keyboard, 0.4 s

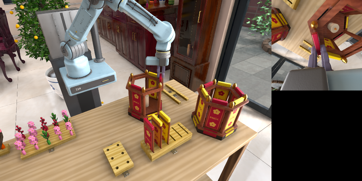R 110 397 703, -3 99 -13, -99 -1 13, 10. Camera 615, -2 57 82, 100 4 0

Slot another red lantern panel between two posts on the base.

> f18 w1 x10
